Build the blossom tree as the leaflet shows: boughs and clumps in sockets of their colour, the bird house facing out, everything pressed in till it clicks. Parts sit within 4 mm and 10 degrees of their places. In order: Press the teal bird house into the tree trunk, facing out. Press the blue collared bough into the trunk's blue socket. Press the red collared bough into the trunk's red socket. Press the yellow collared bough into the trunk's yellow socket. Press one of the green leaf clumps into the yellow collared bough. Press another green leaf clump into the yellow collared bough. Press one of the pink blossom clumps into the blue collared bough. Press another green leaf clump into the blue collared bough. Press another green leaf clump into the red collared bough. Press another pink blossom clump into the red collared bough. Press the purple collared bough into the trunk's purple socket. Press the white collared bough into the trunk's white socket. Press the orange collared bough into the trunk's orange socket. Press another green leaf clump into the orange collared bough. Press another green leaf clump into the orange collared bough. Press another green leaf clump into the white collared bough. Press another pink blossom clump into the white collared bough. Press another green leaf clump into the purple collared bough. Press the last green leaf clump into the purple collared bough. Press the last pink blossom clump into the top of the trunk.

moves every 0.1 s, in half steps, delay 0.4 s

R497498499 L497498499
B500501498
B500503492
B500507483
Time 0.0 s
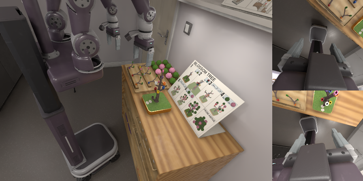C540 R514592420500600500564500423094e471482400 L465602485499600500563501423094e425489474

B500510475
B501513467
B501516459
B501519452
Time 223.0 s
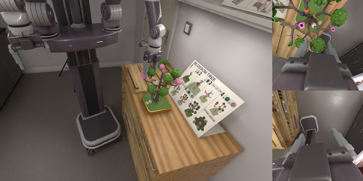C540 R400582378500600500414500449094e387473425 L525613427495600497423495437064e503495454

L509450533500496500500
L518448560502492499500
L528468580502490499500
L537494591502488499500
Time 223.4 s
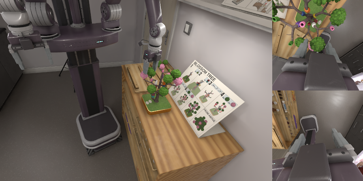C540 R400582378500600500414500449094e387473425 L526611427495600497423494437064e502494454

L544520590502488499500
Re500502500 L546536582502486499500e550518529
L547548575504484498500
L549556570504486498500
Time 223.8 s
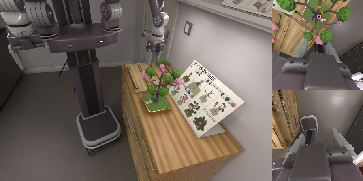C540 R400582379500600500414500449094e387473425 L531601440496600497427495432064e502486467

L549562565503486496500
L548564561503484496500
L549566561503484496500
L550566558503484496500
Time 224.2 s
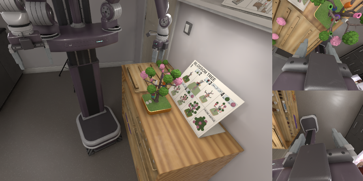C540 R400582378500600500414500449094e387473425 L540608456496600497434495425064e511490472

L549566556503484496500
L550566558503486496500
L551566560503486496500
L549564561503486496500
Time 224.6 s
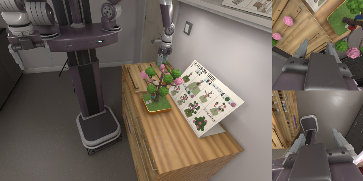C540 R400582379500600500414500449094e387473425 L553625470497600498444496417064e526506479

L548562561501486497500
L546560562501486497500
L542556560503488496500
L536552556503490496500
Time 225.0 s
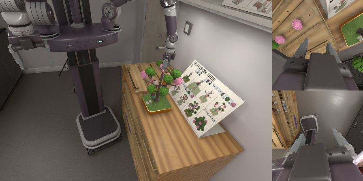C540 R400582379500600500414500449094e387473425 L564639482498600499454498411064e535521487

L525540541503494496500
L515526526501496497500
L504512513501498497500
L500502504
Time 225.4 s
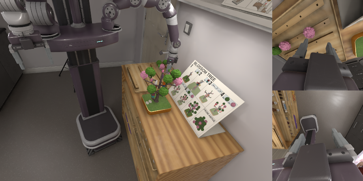C540 R400582379500600500414500449094e387473425 L575653495498600499462498407064e540537496

hold
hold
hold
hold
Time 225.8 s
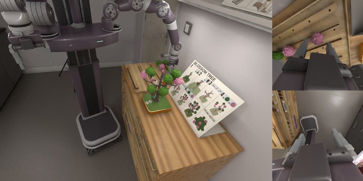C540 R400582379500600500414500449094e387473425 L578658500499600500465499406064e540541498

L498516501
L498532501
L500538500
L500536500
L497528499
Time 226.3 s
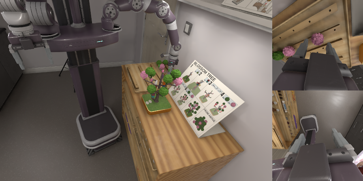C540 R400582379500600500414500449094e387473425 L578658500500600500465500406064e541543498

L496518500
hold
L496500502
L498498501
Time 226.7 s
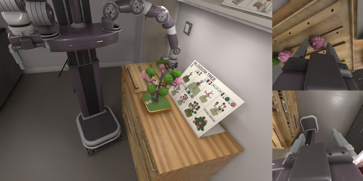C540 R400582379500600500414500449094e387473425 L578667500499600500465500406064e541551498

L498498501500500500460
L498498501500500500460
L497498499500500500460
L497498499500500500490
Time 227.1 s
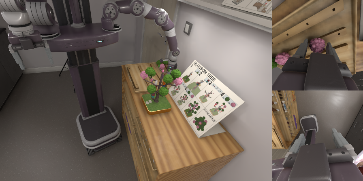C540 R400582379500600500414500449094e387473425 L578669500499600500465500406064e541552498

L498498501500500500490
L498498501500500500490
hold
hold
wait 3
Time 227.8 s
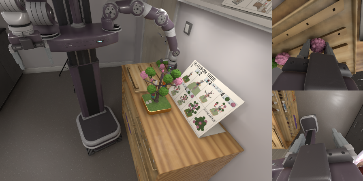C540 R400582379500600500414500449094e387473425 L578669500499600500465500406049e541552498

hold
L497498499
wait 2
L496476500
L494450496
L484432477499500498500
L473422453499502498500
L467418441499506498500
L466422439499510498500
L468424438497514499500
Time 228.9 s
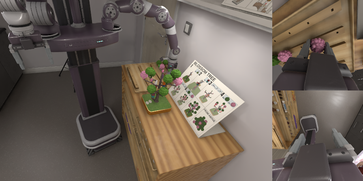C540 R401582379500600500414500449094e387473425 L578664500499600500465500406049e541547498

L470422437496516497500
L470420437496516495500
L470420437496516497500
L469422435498518496500
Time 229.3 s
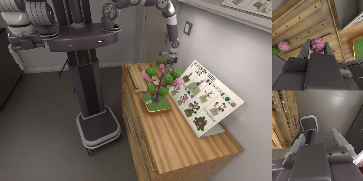C540 R400582378500600500414500449094e387473425 L571645487503600500459501409049e536523488

L469424435499518498500
L468426433500516500500
L467428432500516500500
L462432430499518503500
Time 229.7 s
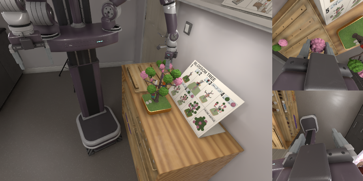C540 R400582379500600500414500449094e387473425 L564627473506600497448501414049e526506480

L458436427500518504500
L456442423500516504500
L453450421501516506500
L449460418502516508500
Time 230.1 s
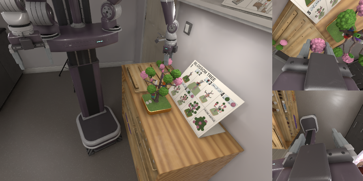C540 R400582378500600500414500449094e387473425 L557612458507600497438502422049e515494472

L447468414501514506500
L445478413501512506500
L443488414501510506500
L447496417500506504500
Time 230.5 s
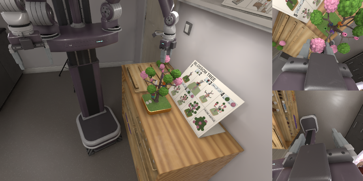C540 R400582378500600500414500449094e387473425 L547600441504600498429501430049e506489465

L454502424
L468504442
L478504459499500503500
L489500481
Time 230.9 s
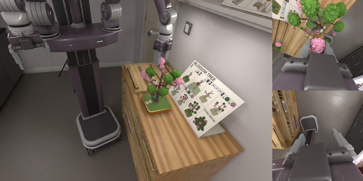C540 R400582378500600500414500449094e387473425 L535596422500600500423500436049e500489455

L496500495498500501500
hold
hold
hold
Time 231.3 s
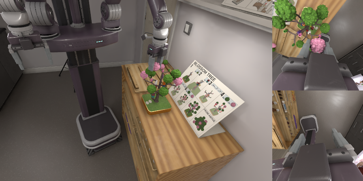C540 R400582378500600500414500449094e387473425 L529597411499600500423499436049e498491451

hold
hold
L502498504
hold
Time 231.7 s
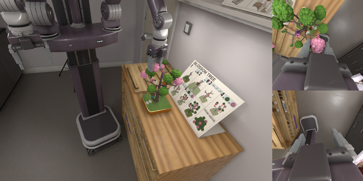C540 R400582378500600500414500449094e387473425 L529598411498600499423498436049e498491450

L499498503
hold
hold
hold
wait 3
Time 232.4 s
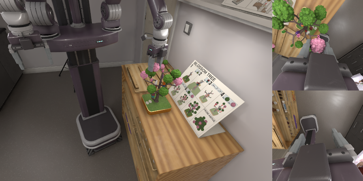C540 R400582378500600500414500449094e387473425 L529598411498600499423498436049e498491450

hold
L494516501
L490534498501502502500
L493540499
L496540500
L498532501
L499524503
L499520503
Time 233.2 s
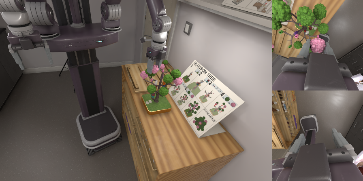C540 R400582378500600500414500449094e387473425 L528603411498600500422498437049e499495448

L499520503
L498520501
L498522501
hold
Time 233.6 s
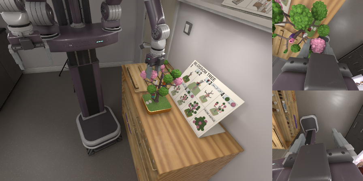C540 R400582378500600500414500449094e387473425 L528610410497600500422498437049e501499445

L499522503
hold
hold
L498508501
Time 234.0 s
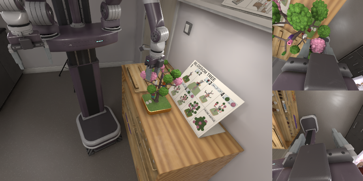C540 R400582379500600500414500449094e387473425 L527611410498600500422499437049e502500445

L496496502
L496494502
hold
hold
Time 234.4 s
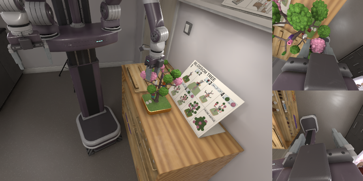C540 R400582379500600500414500449094e387473425 L527611410499600500422499437049e501500445

L496494502501500502515
hold
L498494501
hold
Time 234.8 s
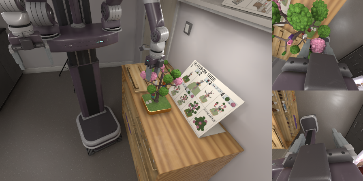C540 R400582378500600500414500449094e387473425 L528611410498600500422499437049e501499445

L499496503
L499480503
L499460507
L503446534498498501500
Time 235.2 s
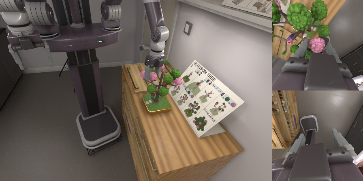C540 R400582378500600500414500449094e387473425 L527611410498600500422499437064e501499445

L508442567
L509462591501496502500
L508486603502494504500
L507502606502492504500
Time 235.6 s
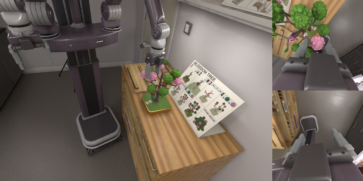C540 R400582378500600500414500449094e387473425 L528605412498600500422498437064e499493450

L506510608503490505500
L503518607503490505500
L501524608503490505500
L500528606503488505500
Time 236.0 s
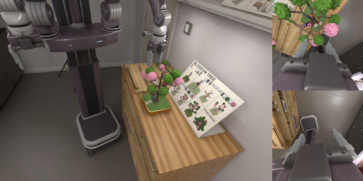C540 R400582379500600500414500449094e387473425 L530598432496600499425496434064e499486463

Re500502500 L502530606503488505500e535508545
L505534607503486505500e539514548
L508536603504486503500e536520551
L508540603504484500500e535526554
